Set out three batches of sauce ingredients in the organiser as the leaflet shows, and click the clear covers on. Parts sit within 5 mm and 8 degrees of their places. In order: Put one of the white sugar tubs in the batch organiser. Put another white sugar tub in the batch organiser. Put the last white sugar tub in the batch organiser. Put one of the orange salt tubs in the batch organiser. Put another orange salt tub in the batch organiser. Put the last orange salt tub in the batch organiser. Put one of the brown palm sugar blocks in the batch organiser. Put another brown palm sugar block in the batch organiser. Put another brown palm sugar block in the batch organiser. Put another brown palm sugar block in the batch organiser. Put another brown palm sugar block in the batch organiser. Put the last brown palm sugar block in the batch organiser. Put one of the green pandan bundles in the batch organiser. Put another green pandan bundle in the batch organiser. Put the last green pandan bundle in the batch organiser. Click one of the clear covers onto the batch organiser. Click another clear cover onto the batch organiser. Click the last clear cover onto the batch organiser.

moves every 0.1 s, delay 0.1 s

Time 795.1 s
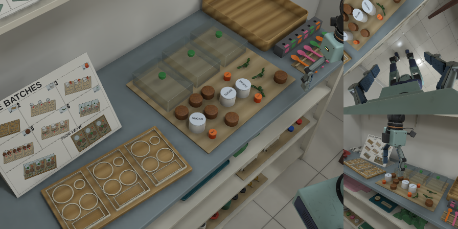C551 R616735474500600501595500532138e635632395

hold
B502502505
B508507517
B517515533
B524522548
B529528559
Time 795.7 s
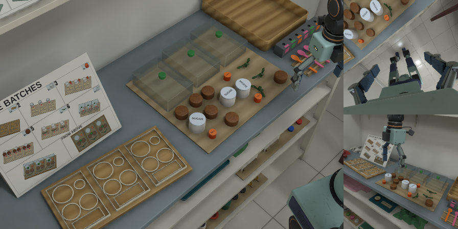C551 R601735477499600501591500541138e626632399

B532531566
B533532569
B531530566
B528527559
B523522548
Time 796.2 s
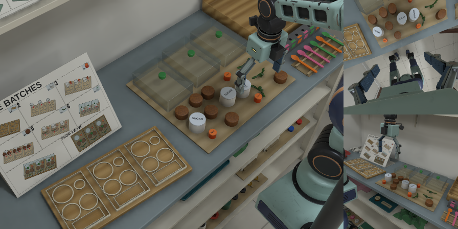C551 R558735476500600500578500562138e602632407

B517516535
B510509520
hold
hold
hold
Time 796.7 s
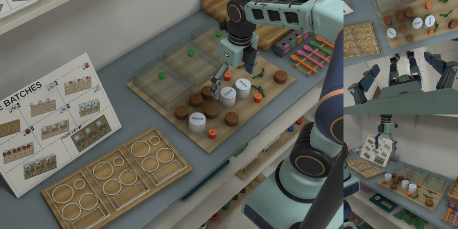C551 R547735473500600501574500567138e594632408

hold
hold
R501503503500499500500
R501506506501497500460
R502511512501494501460
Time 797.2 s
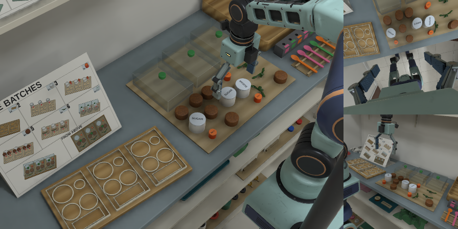C551 R547737475499600501572500570133e594632408

R503516517501491502460
R504523524502488502460
R504528529502485503460
R505532533502483503471
R506534535503482503500
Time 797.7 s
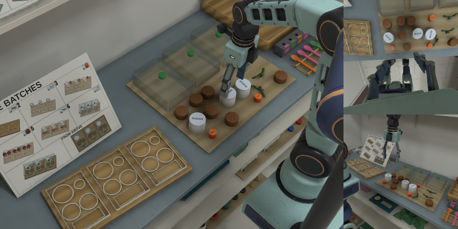C551 R549751490494600502550501586072e581633418

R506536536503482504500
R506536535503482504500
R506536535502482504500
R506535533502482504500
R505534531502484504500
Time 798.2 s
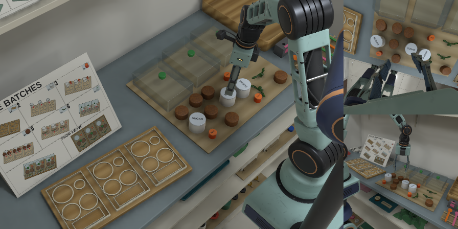C551 R553771509487599502519501598072e568642440

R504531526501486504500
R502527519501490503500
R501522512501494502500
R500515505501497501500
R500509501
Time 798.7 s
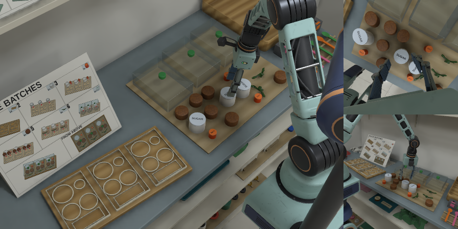C551 R554783516483599500505501600072e567651455

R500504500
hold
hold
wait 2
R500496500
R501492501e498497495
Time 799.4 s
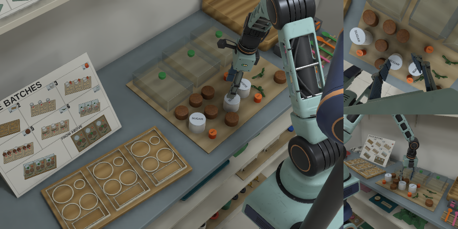C551 R554783516483599501505500600072e567651456

R509491507e501499499
R517493513e506501505
R525496519e509505511
R527500521e510508514
R523505518e509509515
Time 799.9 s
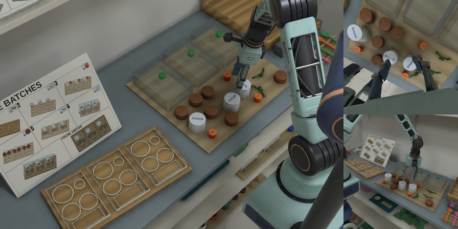C551 R562780523483599501505500600072e571652459

R516508513e506508512
R508508506e503506508
R502507501e500503504
R500505500e499502502
Re499501501
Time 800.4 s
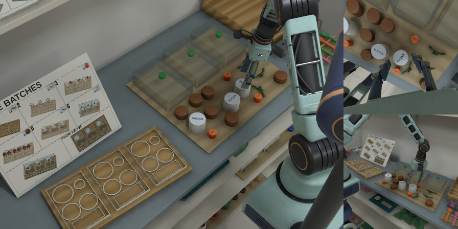C551 R568784527483599501505500600072e572655463

R500500500
hold
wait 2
R500503500500500501500
R501507499
R501512499
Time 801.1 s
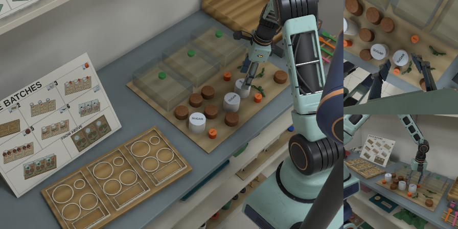C551 R568785527482598501505500600072e573656464

R500515500
R500516500
R500513500
R500508500
R500505500
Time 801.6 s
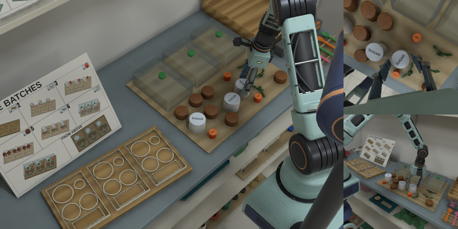C551 R568792527482598501505500600072e573659468

hold
hold
R500500500500499500480
hold
hold
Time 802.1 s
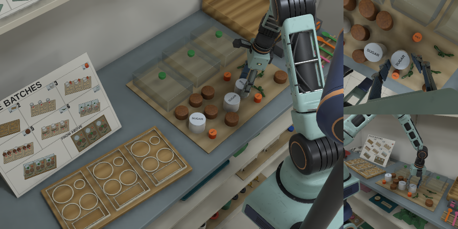C551 R568793527482598501504500600069e573660468

hold
hold
hold
R500500500500501500494
hold
hold
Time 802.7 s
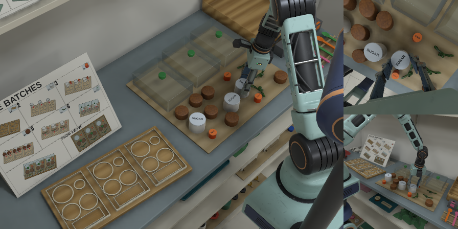C551 R568793527482598501505500600057e573660468

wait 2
R500496500
R500490500
R500480500
R499472499
R493464496
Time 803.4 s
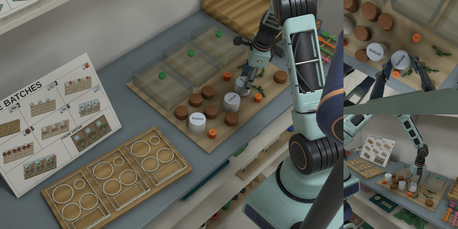C551 R568785527482598501505500600057e573656464

R486461491e493481473
R474469481
R462479473
R457487469500499499500
R456492468
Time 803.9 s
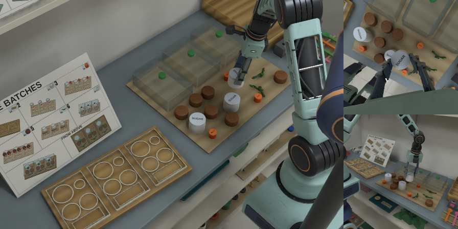C551 R552770516483598501505499600057e568646448

R455494467
R456496468
R455497467
R455498467
R456499468
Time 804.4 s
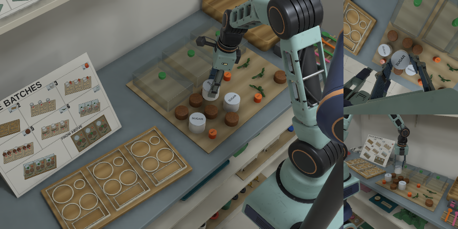C551 R528769498483599501505499600057e563642436

R456499468
R455500467e485500484
R455501468e483502484
R455502468
R455502467
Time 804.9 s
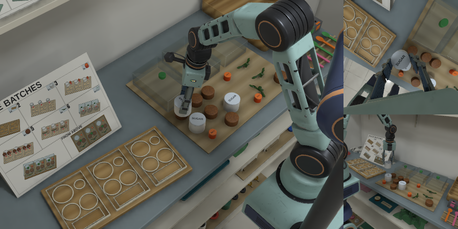C551 R503769480483599501505500600057e555643427

R455502467
R456502468
R456503468
R455504467
R456504468
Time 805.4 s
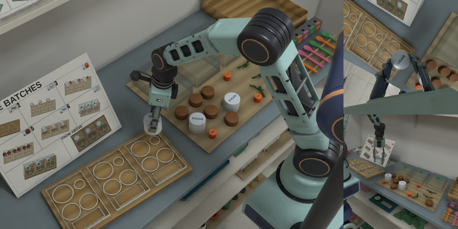C551 R481771464483599501505500600057e544647421

R455504468
R456505469e475514483
R456505468
R456506467
R455506468
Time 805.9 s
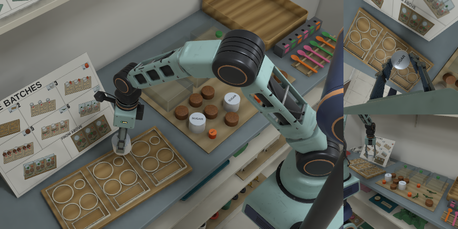C551 R454774445483599501504500600057e530656412

R455507468
R456508467
R456509467
R457509469
R461510472
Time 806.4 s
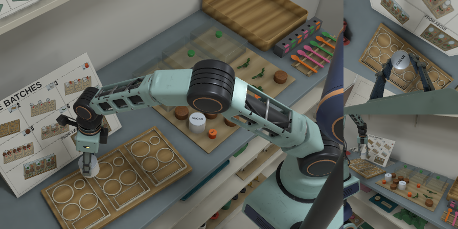C551 R429778427483599501505500600057e517671405

R467510476
R474511481
R481511487
R490510493
R497508498
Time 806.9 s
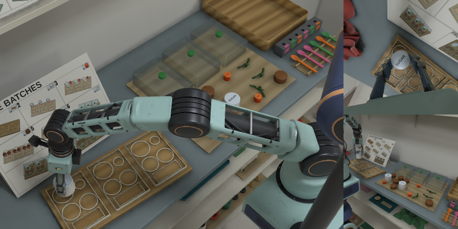C551 R417784418483599501505500600057e509684402

hold
R500501501
hold
hold
hold
R499501500
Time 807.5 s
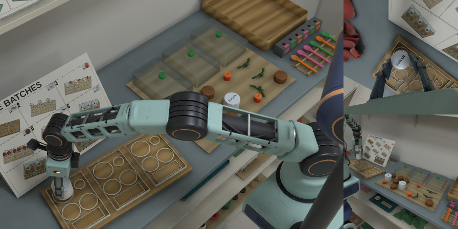C551 R417785418482598501504500600057e509684402

R497502500
R496505501
R496507501
R498508500
R499507500
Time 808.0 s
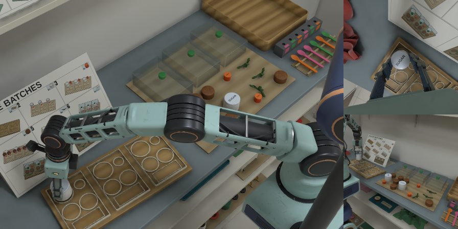C551 R415788418483598501504500600057e507688403

R500505500
R500503500500500500511
R500501500
hold
hold
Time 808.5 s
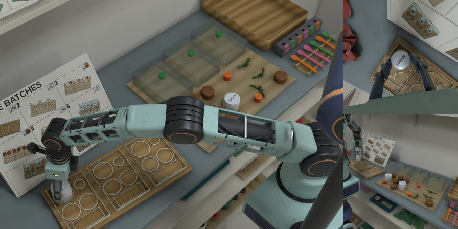C551 R415790418483598501504500600068e507689403

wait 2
R500496500
R500490500
R501482501e504492496
R505476503500500500504
R517474510500500499500
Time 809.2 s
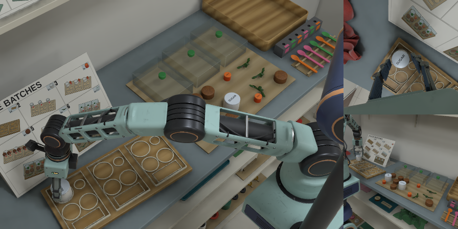C551 R415784419482598501504500600068e509685402

R529475519500500498500
R539482525500500498500
R543487527500500497500
R545491528
R545493528500500497500
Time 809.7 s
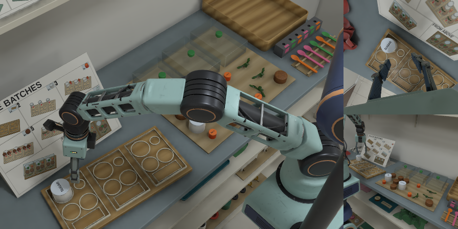C551 R434774430485599501504500600072e521665406

R546495529500500497500
R545496529500500497500
R545498529500500497500e518483508
R545499528500500496500
R546499528
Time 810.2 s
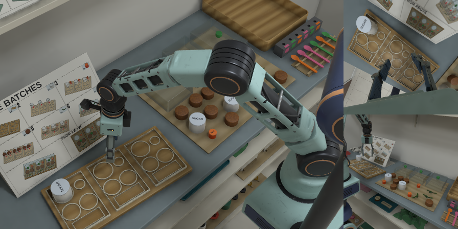C551 R459772446488599500504500600072e533654412

R546500530500500497500
R546501529500500497500
R545502528500500497500
R546503528500501497500
R545503529500501497500
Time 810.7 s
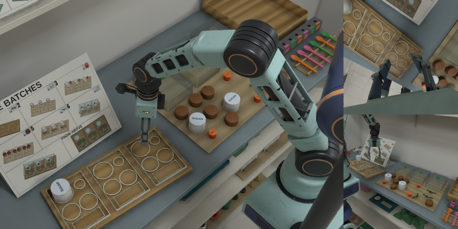C551 R485773461493600500504500600072e543647420

R545504529500500497500
R546505529500500497500
R546506529500500497500e508498511
R544508527500500497500
R539510524
